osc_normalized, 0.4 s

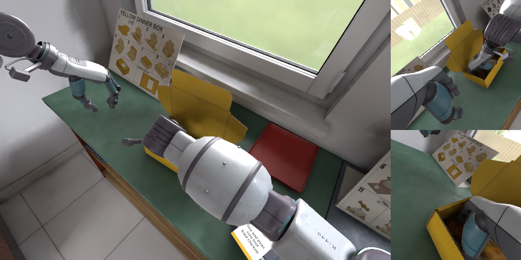R 856 152 777, 3 0 -100, 98 20 3, 31, tips 21 22 137, 24 94 139, 9 55 89. L 840 356 945, 0 0 -100, -73 68 0, 30, tips 21 -33 153, 30 -83 155, 6 -83 155. Base. Camera 487 -17 1347, 64 12 -76, 26 -97 6

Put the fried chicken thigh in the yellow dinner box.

[0.001, 0.000, 0.308, 0.000, 0.000, 0.000, 0.37, 0.016, -0.006, -0.003, 0.000, 0.000, 0.000, 0.000, 0.000, 0.008, 0.000, 0.000, 0.000, 0.000, 0.000, 0.000, 0.50, 0.000, 0.000, 0.000, 0.000, 0.000, 0.000, 0.000, 0.000, 0.000, 0.000, 0.000, 0.000]
